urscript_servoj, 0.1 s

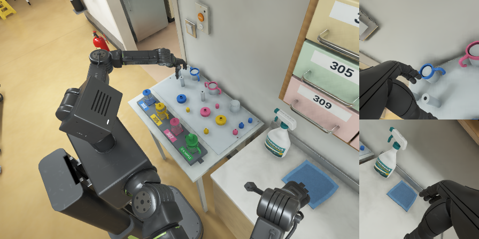R joints -64 76 91 125 87 -81 21, 376 -426 314, 0 0 -100, 100 0 0, 81, tips 13 -10 103, 18 89 104, 3 90 105, -11 90 102, -24 88 86. L joints 95 65 -105 98 57 -60 67, 575 373 155, -1 -1 -100, -92 -38 1, 71, tips 13 2 105, 20 -81 105, 5 -81 105, -8 -33 55, -18 -33 49. Torso joints 769. Base. Camera 101 -452 1009, 26 54 -80, 79 -60 -15
servoj([-1.1100, 1.3177, 1.5883, 2.1884, 1.5141, -1.4122, 0.3692]) # right
rq_move(0) # right
set_thumb([0.013, -0.010, 0.103]) # right
set_index([0.018, 0.089, 0.104]) # right
set_middle([0.003, 0.090, 0.105]) # right
set_ring([-0.011, 0.090, 0.102]) # right
set_little([-0.024, 0.088, 0.086]) # right
servoj([1.6541, 1.1432, -1.8328, 1.7108, 0.9936, -1.0542, 1.1662]) # left
rq_move(32) # left
set_thumb([0.013, 0.002, 0.105]) # left
set_index([0.020, -0.081, 0.105]) # left
set_middle([0.005, -0.081, 0.105]) # left
set_ring([-0.008, -0.033, 0.055]) # left
set_little([-0.018, -0.033, 0.049]) # left
set_torso([0.769])
set_base([0.000, 0.000, 0.0000])

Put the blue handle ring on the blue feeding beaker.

servoj([-1.1093, 1.3196, 1.5899, 2.1859, 1.5164, -1.4148, 0.3686]) # right
servoj([1.5828, 0.9335, -1.8412, 1.2774, 1.1161, -0.8797, 0.9793]) # left
rq_move(30) # left
set_middle([0.005, -0.080, 0.105]) # left
set_ring([-0.008, -0.034, 0.055]) # left
set_torso([0.768])
set_base([0.000, 0.000, 0.0001])
